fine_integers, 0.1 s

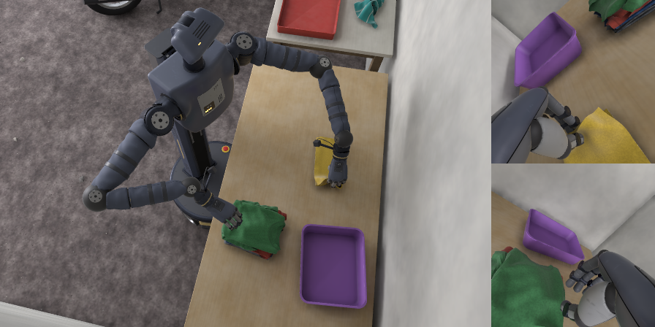R 458 -252 972, 30 7 -95, 93 22 31, 20, tips 15 29 124, 21 65 126, 4 65 125, -13 64 121, -27 66 109. L 617 177 841, -2 2 -100, -57 82 3, 0, tips 14 -35 125, 22 -49 125, 5 -51 125, -13 -47 122, -27 -49 109. Base. Camera 837 -553 2382, -32 32 -89, 74 67 -2
45835,-25237,97202,18122,22951,3577,2028,1496,2943,12412,2111,6452,12562,399,6489,12536,-1281,6450,12124,-2749,6648,10892,61666,17675,84095,9300,-29835,-482,0,1424,-3537,12476,2179,-4928,12536,509,-5054,12546,-1261,-4694,12158,-2741,-4916,10897,0,0,0

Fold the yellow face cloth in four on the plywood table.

45825,-25239,97197,18121,22950,3579,2012,1485,2886,12415,2113,6446,12563,397,6483,12539,-1277,6411,12164,-2744,6654,10890,61594,17718,84243,9306,-29874,-447,0,1994,-7182,10612,1853,-2920,11563,475,-4013,11973,-1248,-4749,12112,-2713,-4946,10870,0,0,2
